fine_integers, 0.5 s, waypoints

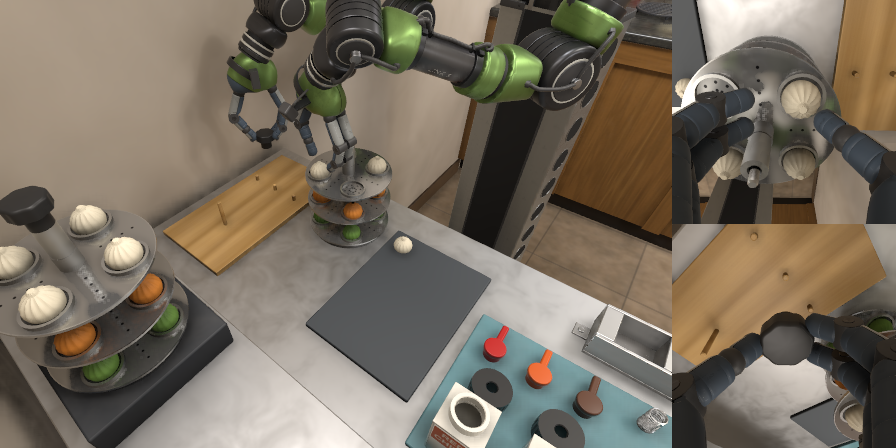R 557 -217 165, 4 10 -99, -93 38 0, 27, tips 0 -22 144, 12 23 146, -12 22 146. L 533 -49 185, 0 0 -100, 11 -99 0, 42, tips 0 30 145, 12 -29 147, -12 -29 147. Base. Camera 876 417 575, -44 -57 -70, -77 64 -3
55702,-21735,16536,-17009,25334,916,2727,0,-2200,14445,1152,2259,14581,-1152,2217,14605,53265,-4935,18528,31363,1687,18,4185,0,3019,14540,1152,-2873,14655,-1151,-2880,14694,0,0,0

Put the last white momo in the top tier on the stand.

55661,-21655,16589,-17011,25336,901,1231,0,-457,13820,1152,383,13898,-1152,665,14117,48818,6526,18624,30032,9292,22,4638,0,3248,14527,1151,-3114,14644,-1152,-3146,14680,-3,-5,0
